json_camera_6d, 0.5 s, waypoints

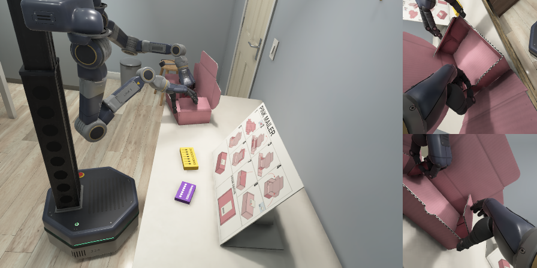R -77 -133 1183, 32 81 49, 85 -47 24, 93, tips 15 -9 124, 19 100 125, 4 98 126, -13 94 122, -28 95 107. L -85 -216 1389, 6 68 73, -33 -68 66, 0, tips 17 -36 106, 20 -50 106, 7 -45 63, -10 -43 56, -22 -42 51. Base. Camera 660, 15 -81 -56
{"right": {"position": [-0.077, -0.133, 1.183], "rotation": [-0.427, -0.336, 0.839, 0.847, -0.473, 0.242], "gripper": 0.093, "thumb": [0.015, -0.009, 0.124], "index": [0.019, 0.100, 0.125], "middle": [0.004, 0.098, 0.126], "ring": [-0.013, 0.094, 0.122], "little": [-0.028, 0.095, 0.107]}, "left": {"position": [-0.085, -0.216, 1.389], "rotation": [-0.944, 0.277, -0.182, -0.326, -0.678, 0.659], "gripper": 0.000, "thumb": [0.017, -0.036, 0.106], "index": [0.020, -0.050, 0.106], "middle": [0.007, -0.045, 0.063], "ring": [-0.010, -0.043, 0.056], "little": [-0.022, -0.042, 0.051]}, "base": [0.000, 0.000, 0.000]}

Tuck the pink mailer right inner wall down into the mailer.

{"right": {"position": [-0.078, -0.122, 1.199], "rotation": [-0.559, -0.220, 0.800, 0.820, -0.291, 0.493], "gripper": 0.091, "thumb": [0.015, -0.007, 0.124], "index": [0.021, 0.098, 0.126], "middle": [0.004, 0.098, 0.126], "ring": [-0.013, 0.094, 0.122], "little": [-0.028, 0.095, 0.107]}, "left": {"position": [-0.083, -0.218, 1.388], "rotation": [-0.944, 0.275, -0.180, -0.324, -0.680, 0.658], "gripper": 0.000, "thumb": [0.021, -0.058, 0.091], "index": [0.024, -0.031, 0.091], "middle": [0.007, -0.045, 0.063], "ring": [-0.011, -0.042, 0.056], "little": [-0.021, -0.042, 0.051]}, "base": [0.000, 0.000, 0.000]}
